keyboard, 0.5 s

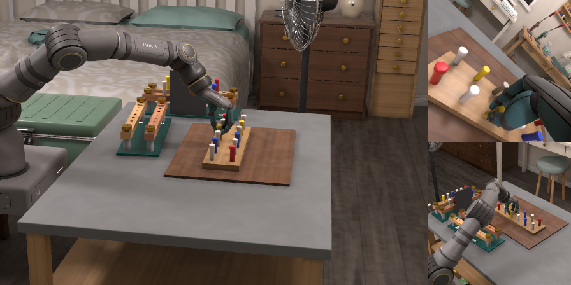R 29 608 1779, 0 100 1, 94 0 -34, 4, tips 13 29 104, 18 44 105, 4 48 105. Base. Camera 662, 1 34 94, 100 -2 0

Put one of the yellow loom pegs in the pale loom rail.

> d1 r46 x4
